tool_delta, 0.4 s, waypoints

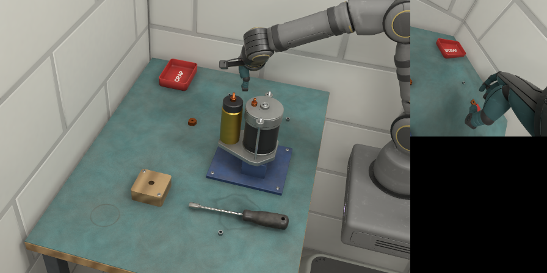R 132 778 1110, 1 100 2, -2 -2 100, 21, tips 13 16 91, 14 63 91, 5 36 62. Base. Camera 901, 3 66 75, 100 -4 0

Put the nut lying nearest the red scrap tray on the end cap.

R520603605502500475500t500500500i499501500m500501500 B500500500
